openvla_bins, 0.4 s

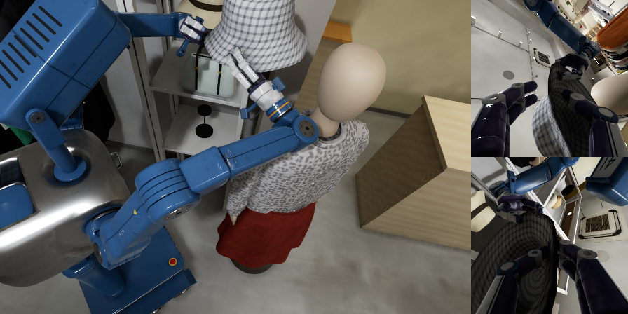R 2 -237 633, -61 -79 3, -40 28 -87, 0, tips 0 -7 144, 12 5 146, -12 4 146. L -71 -306 701, 44 51 -73, 72 28 63, 38, tips 0 28 146, 12 -27 147, -12 -27 147. Camera 2036, 10 -55 -83

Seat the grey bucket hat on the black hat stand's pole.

128 128 128 128 128 128 0 128 128 128 128 128 128 128 128 128 139 131 115 128 128 128 77 128 128 128 128 128 128 128 128 128
